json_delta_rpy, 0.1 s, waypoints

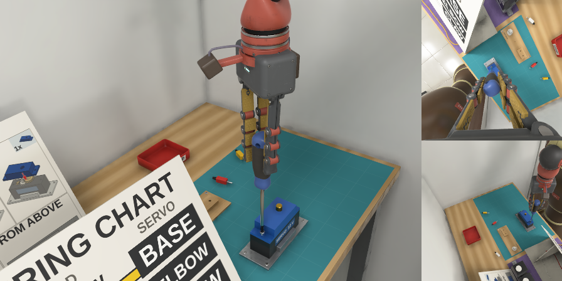R 491 75 222, -1 0 -100, 81 -58 -1, 32. Camera 238 565 613, 49 -68 -55, -83 -56 -5

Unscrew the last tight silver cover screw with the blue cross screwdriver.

{"arm": {"position": {"x": 0.2, "y": 0.5, "z": 0.9}, "rotation": {"roll": 0.0, "pitch": 0.0, "yaw": 0.2}, "grip": 0.17}}
